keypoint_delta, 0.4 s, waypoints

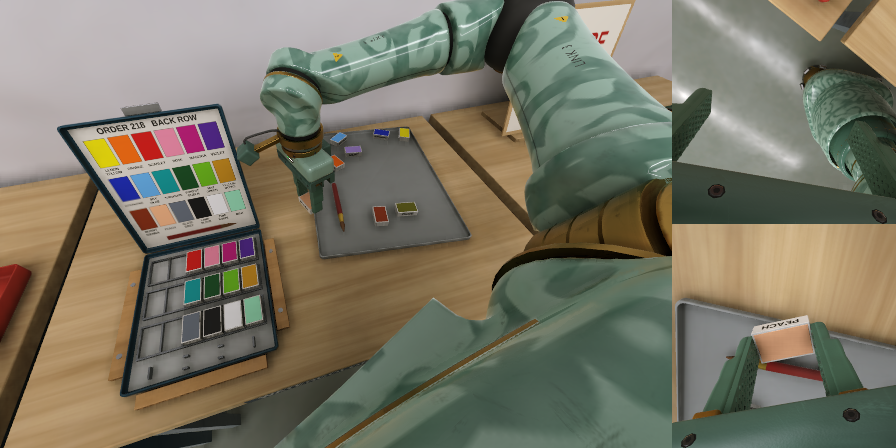R -52 367 343, 1 100 0, -59 0 81, 43. L -451 242 -158, 0 100 0, 78 0 63, 110. Base. Head -39 53. Camera 435, 0 80 61, 100 0 0

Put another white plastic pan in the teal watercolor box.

R401502386483500505514500493 L500500500500500500500500500 B500500500 E501500
